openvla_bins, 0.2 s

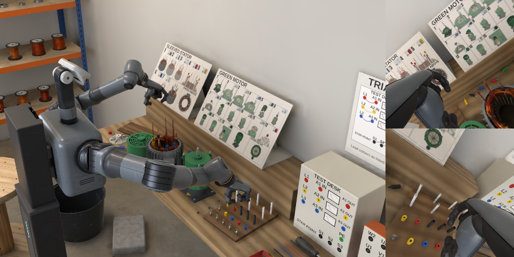R 180 294 1924, -1 88 47, 94 -16 31, 11, tips 17 26 107, 26 64 109, 6 44 75, -13 40 66. L -176 -118 2302, -1 88 48, -79 29 -54, 28, tips 17 -16 108, 27 -78 109, 6 -44 75, -13 -40 66. Base. Camera 1292, 0 -88 -48

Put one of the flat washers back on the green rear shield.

145 156 113 128 134 132 9 129 134 126 129 123 125 128 128 126 128 129 127 128 128 128 128 128 128 76 128 128 128 128 128 128 128 128 128 128 128 128 128 128 128
